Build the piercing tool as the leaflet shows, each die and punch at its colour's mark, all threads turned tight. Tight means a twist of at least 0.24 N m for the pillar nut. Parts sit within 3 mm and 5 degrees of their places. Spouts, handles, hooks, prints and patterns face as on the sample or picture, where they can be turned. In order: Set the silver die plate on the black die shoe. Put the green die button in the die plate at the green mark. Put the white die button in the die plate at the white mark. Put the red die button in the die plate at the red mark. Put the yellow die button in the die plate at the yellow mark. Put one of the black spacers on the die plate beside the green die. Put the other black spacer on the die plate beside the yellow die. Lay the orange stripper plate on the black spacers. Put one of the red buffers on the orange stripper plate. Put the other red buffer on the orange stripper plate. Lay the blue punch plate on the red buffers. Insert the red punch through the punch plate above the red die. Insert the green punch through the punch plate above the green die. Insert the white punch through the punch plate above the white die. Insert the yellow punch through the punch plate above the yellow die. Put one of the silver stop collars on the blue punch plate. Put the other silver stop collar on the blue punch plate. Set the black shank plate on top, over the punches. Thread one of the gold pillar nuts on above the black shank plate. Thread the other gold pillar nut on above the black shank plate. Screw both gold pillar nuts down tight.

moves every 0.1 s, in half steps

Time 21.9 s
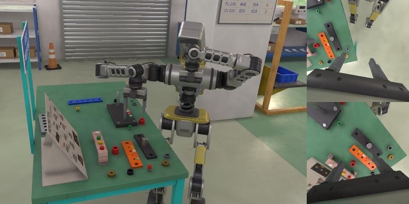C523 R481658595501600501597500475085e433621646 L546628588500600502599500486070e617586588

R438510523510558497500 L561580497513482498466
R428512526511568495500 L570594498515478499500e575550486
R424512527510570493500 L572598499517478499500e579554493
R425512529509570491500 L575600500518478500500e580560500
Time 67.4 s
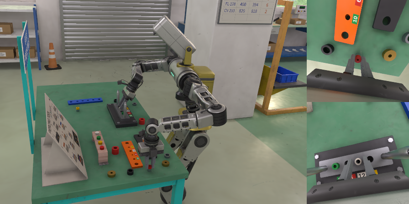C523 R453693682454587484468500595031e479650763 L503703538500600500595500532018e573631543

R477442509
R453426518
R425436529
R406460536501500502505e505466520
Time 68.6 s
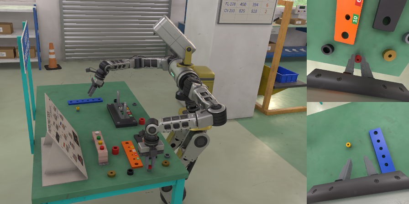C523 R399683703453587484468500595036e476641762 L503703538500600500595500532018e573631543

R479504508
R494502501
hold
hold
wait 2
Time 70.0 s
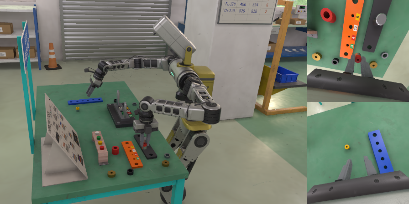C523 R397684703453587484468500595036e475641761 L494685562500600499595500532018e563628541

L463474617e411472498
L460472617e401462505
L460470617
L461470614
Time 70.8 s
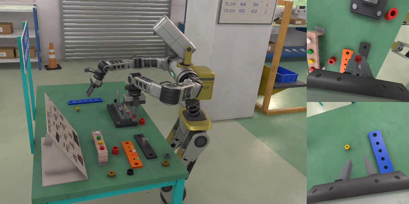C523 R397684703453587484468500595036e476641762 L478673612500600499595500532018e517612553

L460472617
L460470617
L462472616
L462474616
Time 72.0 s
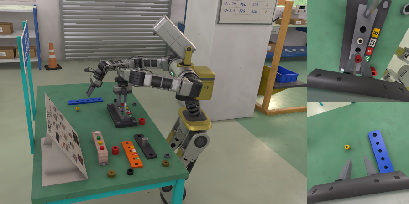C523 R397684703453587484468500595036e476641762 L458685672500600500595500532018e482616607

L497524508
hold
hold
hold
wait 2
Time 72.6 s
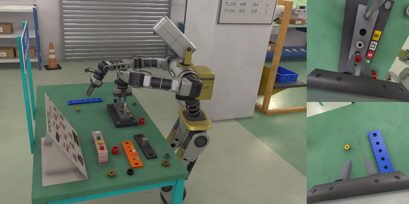C523 R397684703453587484468500595036e476641762 L457690674500600500595500532018e481618608

hold
L497508499
L497516499
L499520498
L500520500
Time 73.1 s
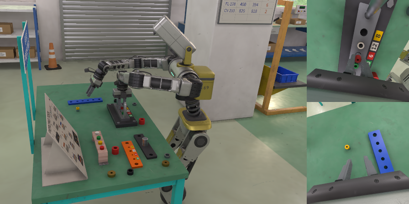C523 R397684703453587484468500595036e476641762 L457692674500600500595500532018e481620608

L500522500
L500524500
L500522500
hold
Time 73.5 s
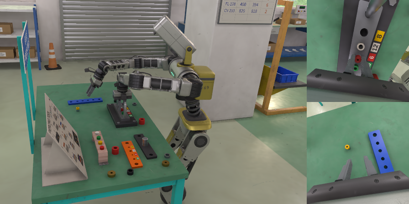C523 R397684703452586484468500595036e476641762 L457695674500600500595500532018e481621609

hold
hold
hold
L499518498
L499522498
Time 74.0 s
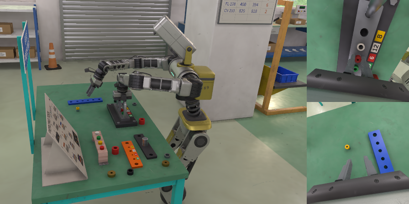C523 R397684703453586484468500595036e476641762 L457695674500600500595500532018e481621609

L499526498
L500524500
L499522498
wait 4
L499512498
L499502498
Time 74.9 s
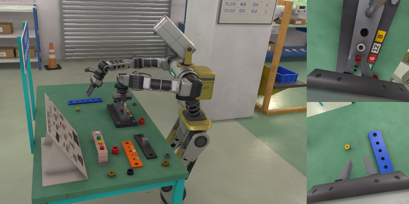C523 R397684703452586484468500595036e476642762 L457696674500600500595500532018e481622609

L500500500
L500500500500500500512
hold
hold
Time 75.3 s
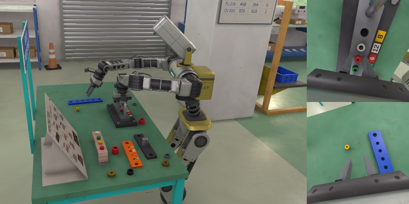C523 R397684703453587484468500595036e476641762 L457696674500600500595500532030e481622609

hold
L500496500
L501480497
R499502498 L502458495
R489508485 L504428476503498501500
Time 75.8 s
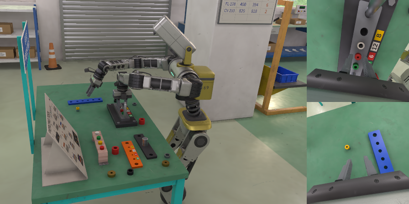C523 R397684703453587484468500595036e476641762 L457692673500600500595500532030e481619607

R474518468 L506404453505496502500
R454532445 L510396433507494501500
R440540429 L514404418507494501516
R447534436 L516444399510494502500
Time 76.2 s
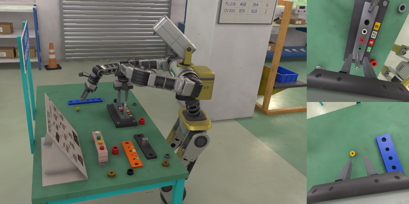C523 R388690693453587484468501595036e470644747 L459671660498600505594500535045e487609591

R466522456 L520488380511492504500
R482510480 L521516372512490506500e576518373
L522528374512490506500e589528380
L522530374512492503500e599532393
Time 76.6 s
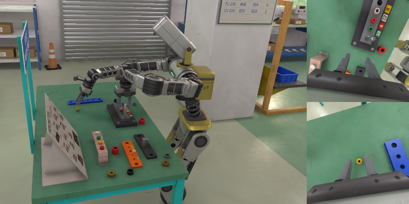C523 R383693687453587484468500595036e468644738 L464672634493599514591501541046e503612564

L521530372512492503500
L521528372512490506500
L521528372510490506500
L519528373512490506500
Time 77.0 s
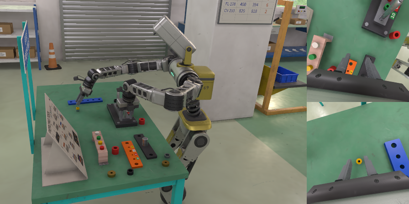C523 R383693687453587484468500595036e468644739 L468677610489597521589500546046e528620546

L519530373512490506500
L521528372510490506500
L519528373510492506500
L519528373510492506500
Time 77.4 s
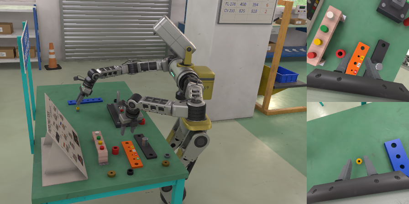C523 R383693687453587484468500595036e468644739 L472683582483594529585500553046e551627541

R500502500 L519528373511492508500
L519528373511490508500
L519528373511490508500
L519530378510492506500
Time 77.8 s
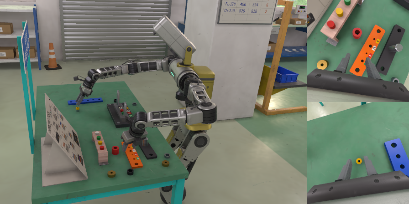C523 R383693687453587484468500595036e468644739 L477690552474590536581500559046e562629541

L517532388508494507500
L512526414505494506500
L507520446
L504512476501498502500
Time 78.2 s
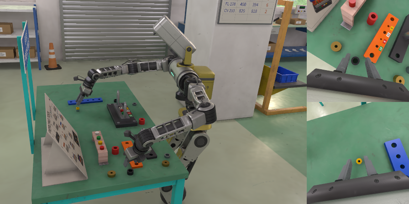C523 R383693687453587484468500595036e468644739 L480696533469587539578500562046e560629541

L501504493
hold
hold
hold
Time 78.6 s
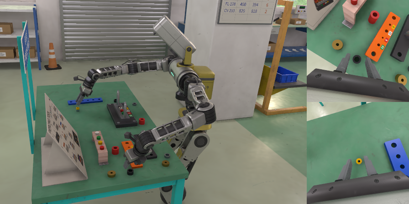C523 R383693687453587484468500595036e468644739 L480696532468586539578500563046e560629541

R499518498502500499500
R499536498
R500542500
R500534500
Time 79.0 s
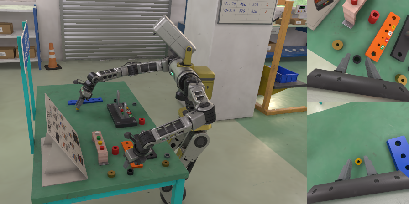C523 R383700687453587484468500595036e468647737 L480696532468587539578500563046e560629541

R500520500
hold
hold
R500500500500500500464
hold
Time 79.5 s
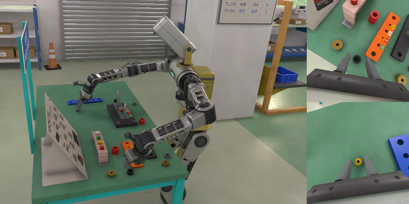C523 R383702687453587484468500595021e468648736 L480696532468587539578500563046e560629541

hold
hold
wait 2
R503482501
R512460501500504500500
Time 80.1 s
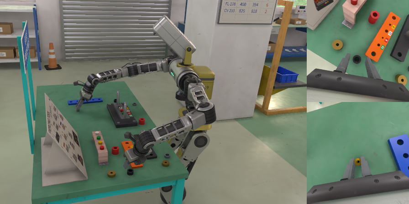C523 R383700687453587484468500595018e468647737 L480696532468587539578500563046e560629541

R539434503500516500500
R573424505500528500500
R602432509499538498500
R618448510499546498500
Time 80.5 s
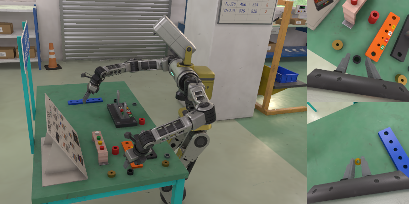C523 R397686688451587493486500599018e470642748 L480696532468586539578500563046e560629541

R627458510501548497500
R630458511502548499500
R630458511502550499500
R629460509499550498500e493470495
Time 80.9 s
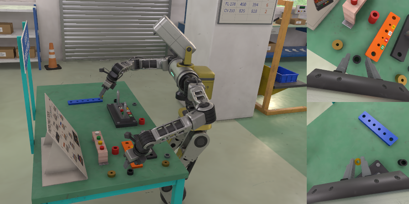C523 R421678690451587508516500599018e471641753 L480696532468586539578500563046e560629541

R630464507499550498500e487444486
R626478508501546497500e486430480
R588532507501532497500e490444485
R540584505501516497500e494470487
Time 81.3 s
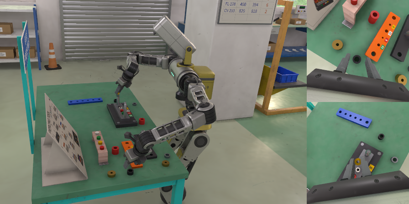C523 R449675691456587524549500587018e469629750 L480696532468586539578500563046e560629541

R512588503501506497500e497502490
R503558501e498514492
R502528499
hold
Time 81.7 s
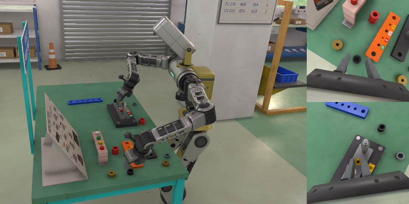C523 R450688692458587526552499586018e468630749 L480696532468587539578500563046e560630541

hold
R500500500
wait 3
R500510500
R499520498501500502500
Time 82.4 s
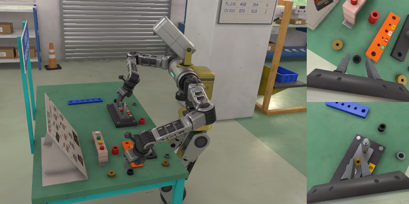C523 R450689692458587526552500586018e468631749 L480696532468587539578500563046e560630541

R499522498
R500520500 L500502500
R500520500 L500512500
R500524500 L500524500
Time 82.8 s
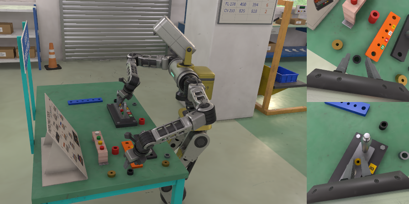C523 R450693692457586526552500586018e468633748 L480697532468586539578500563046e560630541

R500520500 L498532501499500498500
L498536501
L498532501
L500524500
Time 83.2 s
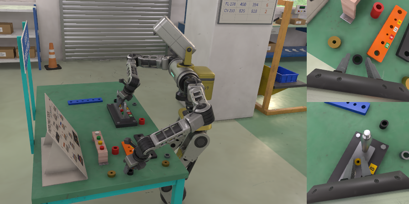C523 R450694692457586527552500585018e468634748 L480704532469587539578500563046e557631540

R500510500 L498514501
hold
hold
L499498498500500500460
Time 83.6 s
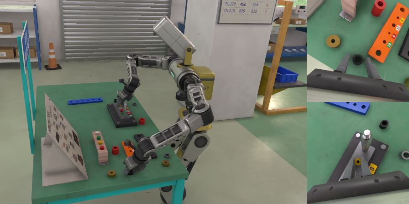C523 R450694692457586527552500585018e468634748 L480706532469587539578500563046e557631540

L499498498500500500460
L500500500500500500471
hold
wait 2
R500518500
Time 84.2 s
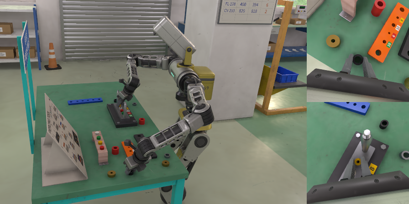C523 R450694692457586527552500585018e468634748 L480706532469587539578500563029e557631540

R500524500496500497500
R498522501
hold
hold
hold
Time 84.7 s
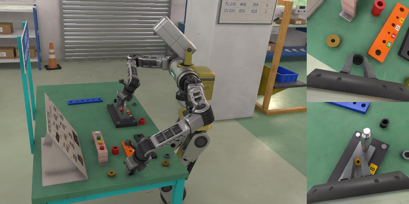C523 R450695692457586526552500585018e468634748 L480706532469587539578500563029e557631540

hold
R500510500
R500502500
R500500500
R500500500499500498513
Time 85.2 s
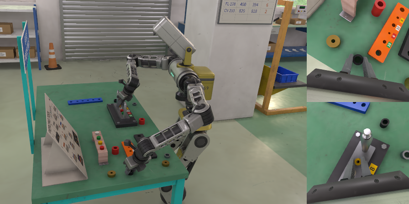C523 R450695692458587526552500585018e468634748 L480706532469587539578500563029e557631540

hold
hold
hold
R500498500 L500496500
R500484500 L499482503
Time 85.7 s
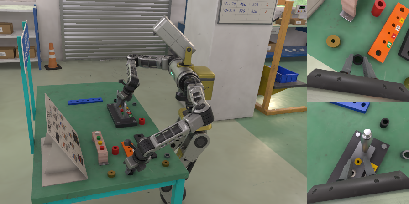C523 R450695692458587525552500585031e469634749 L480705532469587539578500563029e557631540

R500464500 L498462510
R500434500e499458503 L495440540
R499408503500498500500e503424505 L491428573e521490501
R495396518500490500500e514420524 L487438602
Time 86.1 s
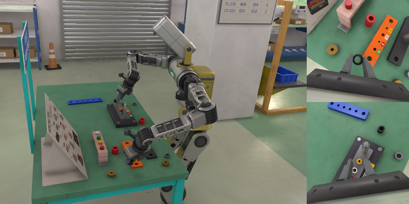C523 R450682692458587525552500586031e469625749 L479694540469587539578500563029e562629541

R491404537500478500515e531438560 L484456619
R482436569500460500500e556472604 L482464628
R474474594500444500500 L483468630
R475518601501442502500 L482470628
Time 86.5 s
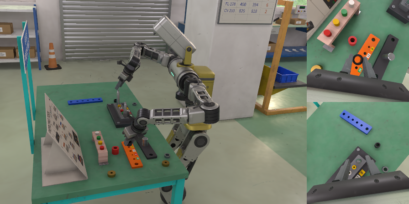C523 R447668702453587515532500595046e481618770 L475686563469587538578500563029e563628541

R478550593501446502500 L483470628
R481576580503452501500 L483470628
R484588572501456502500 L482470628
R486590569500458500500e552522530 L482470628e418490504
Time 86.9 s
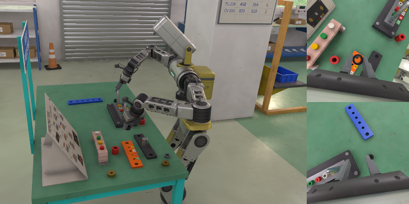C523 R442682723450587495490500599046e502627790 L471679594469587538578500563029e552628540

R487582562500462500500e564516532 L483470626e406484512
R489560547499472503500 L483472626e395480521
R495538531500484500500 L483472626
R497516512500492500500 L483468626
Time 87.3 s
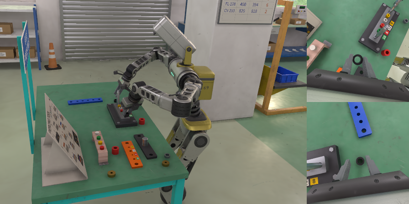C523 R440695733452587485470500595046e512630795 L468673619469587538578500563028e530624545

L483470626
L482472624
L485478616e403470575
L490488589
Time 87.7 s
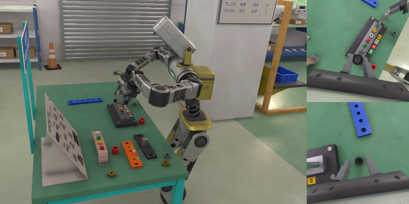C523 R440696734453587484468500595046e513630795 L464667648469587538578500563028e506619560

L494498556
L497500526
hold
hold
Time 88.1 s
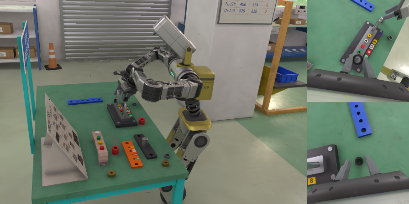C523 R440696734453587484468500595046e513630795 L463667656469587539578500563028e500617566

hold
hold
L500512500
L498524501
L498528501
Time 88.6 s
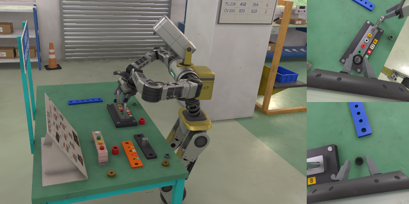C523 R440696734453587484468500595046e513630795 L463669656469587539578500563028e500619566

L500528500
L502532499
L500540500
L498554501
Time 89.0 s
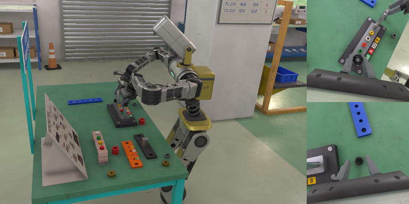C523 R440696734453587484468500595046e513630795 L463676656469587539578500563028e499623566

L500566500
L500570500
R498502501 L500568500e497534504
R500512500 L500552500e497520504
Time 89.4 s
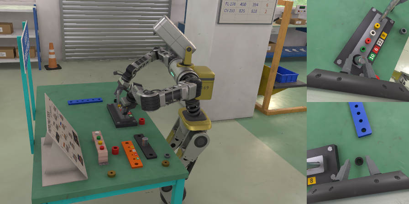C523 R440696734453587484468500595046e512630795 L463691656469587539578500563028e499631566

R500522500 L500534500
R500530500 L500516500
R500534500
R500534500500498500500
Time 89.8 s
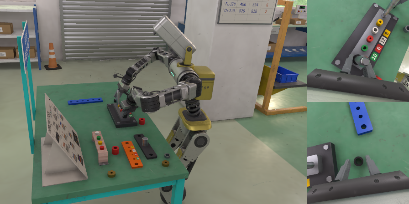C523 R440702734453587484468500595046e511631794 L463694656469587539578500563028e499632566

R498524501
R500514500
hold
hold
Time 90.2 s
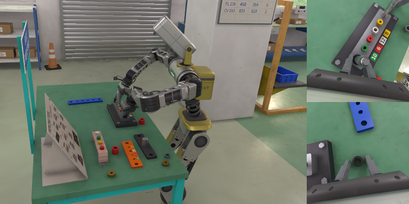C523 R440706734453587484467500594046e510632794 L463694656469587539578500563028e499632566

R500500500500500500460
R498500501500500500460
R498500501500500500466
hold
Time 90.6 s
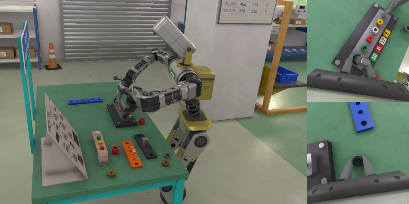C523 R440706734453587484467500594029e510632794 L463694656469587539578500563028e499632566

hold
hold
L500516500
L500522500
L500524500
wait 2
